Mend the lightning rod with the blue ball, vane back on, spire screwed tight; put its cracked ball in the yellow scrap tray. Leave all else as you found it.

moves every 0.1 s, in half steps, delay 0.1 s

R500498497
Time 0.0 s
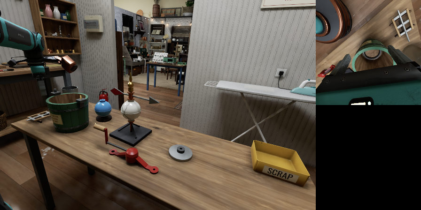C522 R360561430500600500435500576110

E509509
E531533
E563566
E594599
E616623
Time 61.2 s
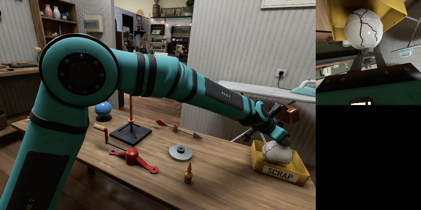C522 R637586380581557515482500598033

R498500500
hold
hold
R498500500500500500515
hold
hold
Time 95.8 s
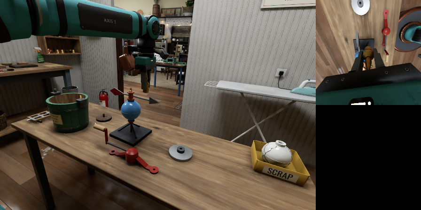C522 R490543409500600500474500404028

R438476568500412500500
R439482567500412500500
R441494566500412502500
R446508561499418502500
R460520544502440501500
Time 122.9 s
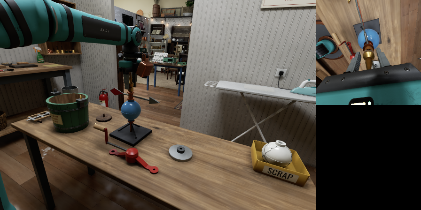C522 R471550430500600500541500591045

R500496498502364500500
R500498496502364500500
R499498496502364500500
R499498497500366500500
R500496497500366500500
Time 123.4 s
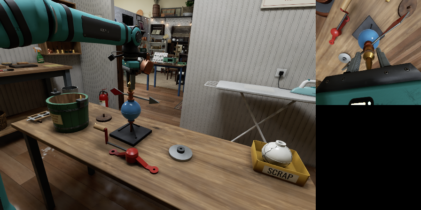C522 R471550430500600500442500581045

R500498497500366500500
R501498497500366500500
R499498498500366500500
R500496498500364500500
R500496498500364500500
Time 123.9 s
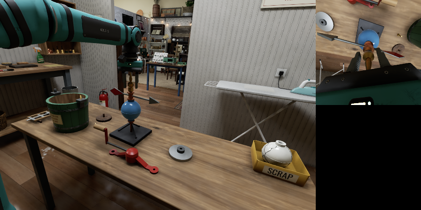C522 R471550430500600500400500491045

R499496496500366500500
R499498497499374502500
R500498497499412502500
R500498497501456502500
hold
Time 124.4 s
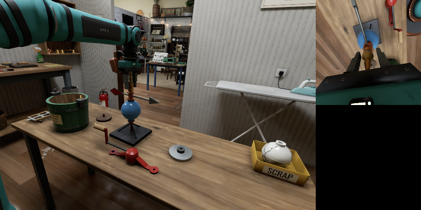C522 R471550430500600500450500413045

R498498496500498500500
R499498498
hold
R501496497500502500460
R501496497500516500460
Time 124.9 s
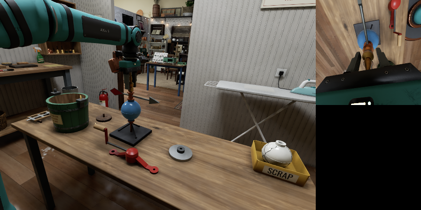C522 R471550430500600500455500411045

R499498498500536500460
R498498496500572500500
R498498497500604500500
R499498496500626500500
R498498496500634500500
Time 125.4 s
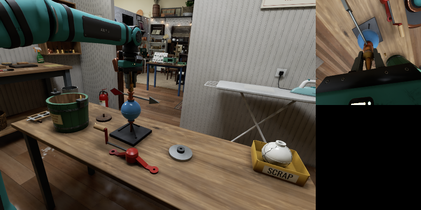C522 R471550431500600500425500433028

R499498497500636500500
R499498497500636500500
R500498496500634500500
R500498496500634500500
R499498496500634500500
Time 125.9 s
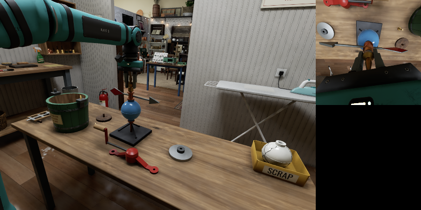C522 R471550431500600500405499530028

R500498496500636500500
R500496497500636500500
R501496496500636500500
R500496496500634500500
R501496496500634500500
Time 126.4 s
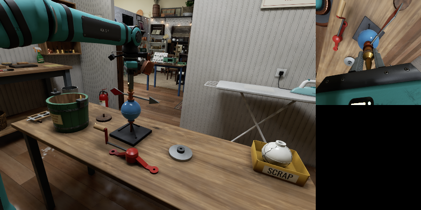C522 R471550431500600500478499598028

R500496496500634500500
R501496496500636500500
R500496496500638500500
R499496496498632501500
R498496496499592501500
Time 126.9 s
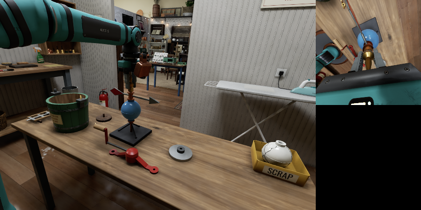C522 R471550431500600501572499569029

hold
R500498496500516500500
hold
hold
R499498497500530500500
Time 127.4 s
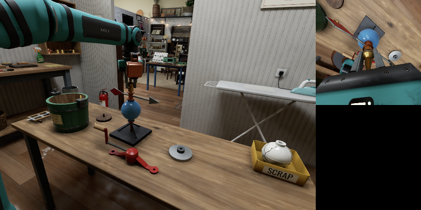C522 R471550430500600500594500535029

R499498497500554500500
R499498497500550500500
hold
R499498496500510500500
hold
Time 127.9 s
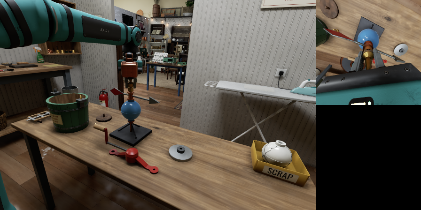C522 R471550430500600500599500512028

hold
R498498496500502500537
hold
hold
R500496498
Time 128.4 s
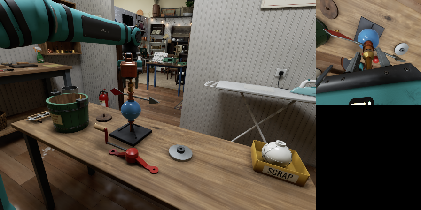C522 R471550430500600500599500510058

R500494498
R500484498
R500470498
R500442498
R500414496502500500500
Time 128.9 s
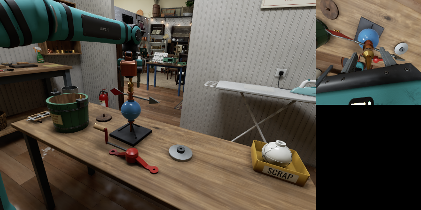C522 R471548430500600500600500510065

R499392494504496498500
R495384485508490497500
R487398469521470488500
R478418451537450478500
R472444436546438467500
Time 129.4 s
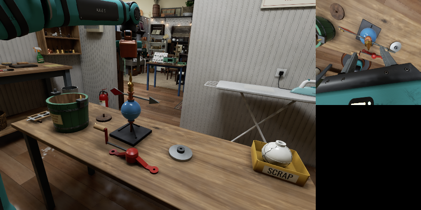C522 R470527429502600505599497517065

R470464430548434459500
R471482432545434452500
R470488431542436447500
R469490431542438441500
R471490432539444439500
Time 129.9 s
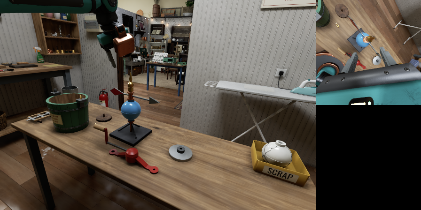C522 R464519415519588543573458553065

R474492442531456447500
R482494457522470458500
R489496476512484476500
hold
R496500498502498496500
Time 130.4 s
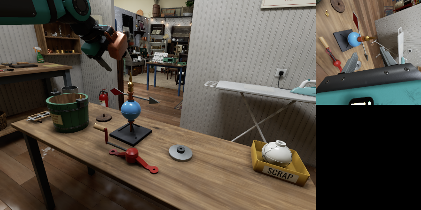C522 R459517403530567568534426558065

R498500501
hold
hold
hold
hold
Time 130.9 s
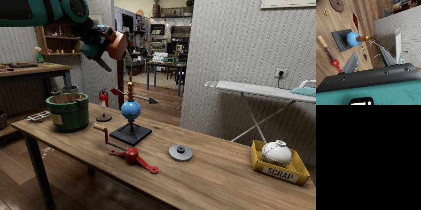C522 R459517403531566569532425557065

hold
hold
hold
hold
hold
